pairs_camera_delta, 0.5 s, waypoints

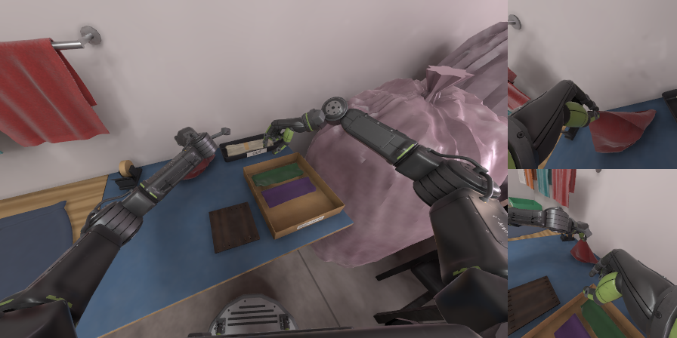R 57 -74 586, -44 75 49, -77 -60 23, 12, tips 15 27 124, 15 66 126, 6 44 74, -10 40 66, -21 39 59. L -259 -100 711, -28 32 91, 60 79 -10, 0, tips 15 -41 125, 19 -52 126, 6 -45 63, -10 -43 56, -22 -41 51. Base. Head -3 46. Camera 1425, 0 -69 -72

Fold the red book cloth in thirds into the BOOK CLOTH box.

R: position x=+2 y=+11 z=+4 rotation rx=-9.1 ry=-1.7 rz=+3.3 grip=+1 thumb thumb_x=+0 thumb_y=-1 thumb_z=+0 index index_x=+0 index_y=+0 index_z=+0 middle middle_x=+0 middle_y=+0 middle_z=+0 ring ring_x=+0 ring_y=+0 ring_z=+0 little little_x=+0 little_y=+0 little_z=+0 | L: position x=-1 y=-35 z=-53 rotation rx=-6.7 ry=+10.6 rz=+7.6 thumb thumb_x=+1 thumb_y=-20 thumb_z=-7 index index_x=+0 index_y=+19 index_z=-8 middle middle_x=+0 middle_y=+0 middle_z=+0 ring ring_x=+0 ring_y=+0 ring_z=+0 little little_x=+0 little_y=+0 little_z=+0 | base forward=+0 left=+0 turn_left=+0.0 | head pan=-0.1 tilt=+0.0
